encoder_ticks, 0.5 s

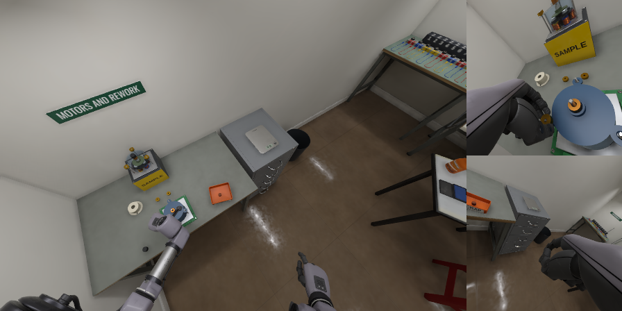R joints -44 -7 134 -2 -53 -7, 231 -251 246, 0 -1 -100, 100 0 0, 0, tips 32 78 94, 26 110 121, 5 41 64, -11 37 59, -27 36 54. L joints -23 4 89 -36 -71 104, 237 398 104, -1 -1 -100, -1 -100 1, 17, tips 15 -30 124, 22 -61 125, 5 -62 125, -11 -40 61, -27 -37 55. Torso joints 702. Base. Camera 223 20 1019, 47 15 -87, 31 -95 0
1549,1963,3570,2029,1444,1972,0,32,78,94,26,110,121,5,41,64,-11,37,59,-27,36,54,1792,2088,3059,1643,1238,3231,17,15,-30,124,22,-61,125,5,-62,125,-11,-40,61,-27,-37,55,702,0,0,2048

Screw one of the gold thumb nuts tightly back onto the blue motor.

1549,1962,3570,2029,1445,1972,0,32,78,94,27,110,121,5,40,64,-11,38,58,-27,36,54,1642,2213,3121,1805,1705,2677,2,16,-47,119,21,-55,123,5,-55,122,-11,-41,58,-27,-38,53,702,0,0,2048
